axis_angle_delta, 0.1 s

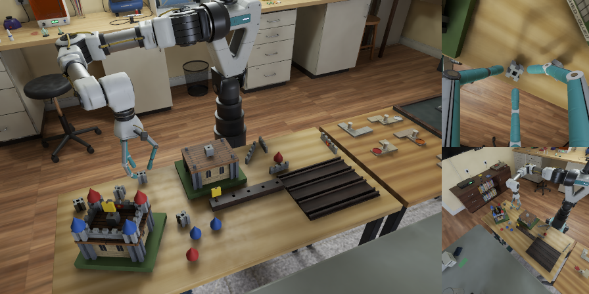R 283 -531 54, 0 0 -100, -23 -97 0, 48, tips 0 -31 199, 26 15 199, -26 15 199. Base. Camera 1082 -665 720, -69 38 -61, 51 86 -4

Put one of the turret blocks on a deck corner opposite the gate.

position: 0.1 0.0 -1.6; rotation: 0.07 -0.23 0.97 0.5; gripper: 4.2; thumb: 0.0 0.4 -0.1; index: -0.4 -0.2 -0.1; middle: 0.4 -0.2 -0.1
base: 0.0 0.0 0.0
